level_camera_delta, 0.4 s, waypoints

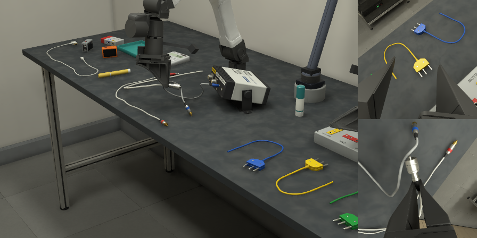R -58 653 1751, -6 97 -22, -22 -23 -95, 8. L 373 628 1364, -85 53 -7, 17 40 90, 75. Camera 1544, -1 40 91, 100 3 0

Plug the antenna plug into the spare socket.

R559482530489450517492 L500500500
